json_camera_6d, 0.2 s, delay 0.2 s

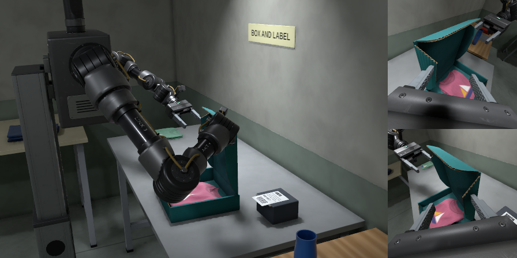R 89 47 1441, 7 19 98, 100 -2 -6, 85. L -7 -27 1686, 63 63 -46, -72 23 -66, 86. Base. Camera 781, -4 -95 -30
{"right": {"position": [0.089, 0.047, 1.441], "rotation": [-0.009, -0.981, 0.192, 0.998, -0.022, -0.064], "gripper": 0.085}, "left": {"position": [-0.007, -0.027, 1.686], "rotation": [0.303, -0.743, -0.596, -0.718, 0.233, -0.656], "gripper": 0.086}, "base": [0.000, 0.000, 0.000]}

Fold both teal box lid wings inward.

{"right": {"position": [0.095, 0.049, 1.428], "rotation": [-0.052, -0.995, 0.081, 0.998, -0.050, 0.025], "gripper": 0.088}, "left": {"position": [-0.011, -0.032, 1.703], "rotation": [0.196, -0.799, -0.568, -0.798, 0.206, -0.567], "gripper": 0.089}, "base": [0.000, 0.000, 0.000]}
